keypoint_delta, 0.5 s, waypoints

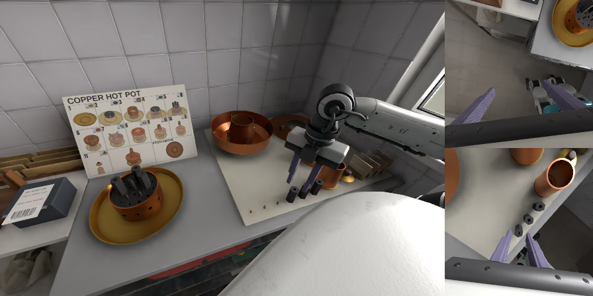R 228 409 326, 0 100 0, 74 0 -67, 37. L -390 238 -68, 0 100 0, 77 0 64, 128. Base. Head -40 40. Camera 1367, 0 64 77, 100 0 0

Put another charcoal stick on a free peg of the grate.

R498535501502501500502501500 L500500500 B500500500
